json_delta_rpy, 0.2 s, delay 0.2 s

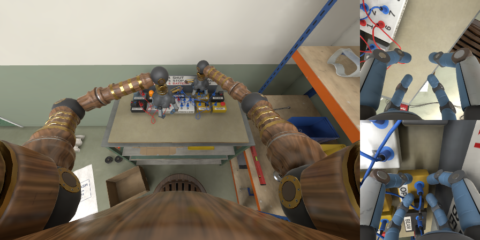R 850 -162 83, 10 -4 -99, 70 -70 10, 49, tips 0 -35 179, 33 0 178, 0 33 178, -33 0 178. L 570 92 230, 0 0 -100, -29 -96 0, 58, tips 0 39 179, 38 0 179, 0 -39 179, -38 0 179. Base. Head 0 60. Camera 107 0 920, 50 0 -87, 0 -100 0

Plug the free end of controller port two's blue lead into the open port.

{"right": {"position": {"x": -9.6, "y": 2.2, "z": 38.1}, "grip": 0.30}, "left": {"position": {"x": 0.3, "y": -0.4, "z": 0.2}, "grip": 0.30}}
